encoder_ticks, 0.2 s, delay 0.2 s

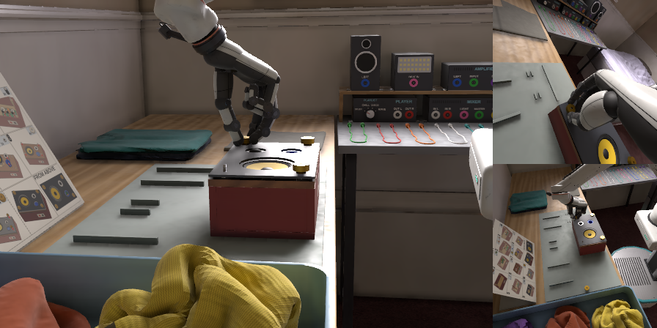R joints 0 40 84 -58 101 111, 604 -108 135, 0 0 -100, -68 -73 0, 12, tips 19 51 176, 34 89 178, 8 80 176, -14 61 80, -31 59 72. Torso joints 515. Base. Camera 257 999 347, 29 -93 -23, -96 -29 -2
2043,2500,3006,1391,3203,3310,12,19,51,176,34,89,178,8,80,176,-14,61,80,-31,59,72,515,0,0,2048

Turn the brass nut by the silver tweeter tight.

2045,2499,3002,1390,3207,3308,16,18,49,176,34,90,178,8,83,176,-14,61,80,-30,59,73,515,0,0,2048
